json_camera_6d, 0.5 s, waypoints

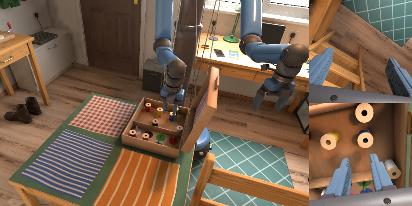R 69 40 927, -8 78 61, 96 23 -17, 36. L 449 15 799, -8 78 62, 99 -2 15, 94. Base. Camera 1465, 8 -78 -62
{"right": {"position": [0.069, 0.040, 0.927], "rotation": [0.273, -0.576, 0.771, 0.958, 0.231, -0.167], "gripper": 0.036}, "left": {"position": [0.449, 0.015, 0.799], "rotation": [-0.130, -0.622, 0.772, 0.989, -0.021, 0.149], "gripper": 0.094}, "base": [0.000, 0.000, 0.000]}

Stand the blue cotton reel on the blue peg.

{"right": {"position": [0.092, 0.024, 0.950], "rotation": [0.273, -0.579, 0.768, 0.959, 0.230, -0.168], "gripper": 0.036}, "left": {"position": [0.449, 0.015, 0.799], "rotation": [-0.130, -0.622, 0.772, 0.989, -0.020, 0.149], "gripper": 0.094}, "base": [0.000, 0.000, 0.000]}
